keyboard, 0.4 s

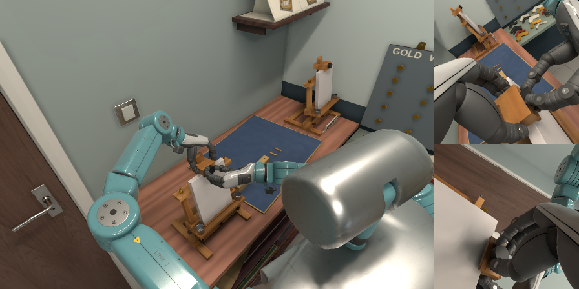R -47 577 569, -71 18 67, -70 -18 -69, 17, tips 16 30 124, 24 62 125, 6 61 126. L -76 580 598, 15 98 -15, -71 0 -71, 48, tips 16 -15 124, 24 -78 125, 6 -78 126. Base. Camera 1696, -4 64 77, 100 6 0

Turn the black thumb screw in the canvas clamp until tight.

R> k7 e2 j6 x15 L> x15
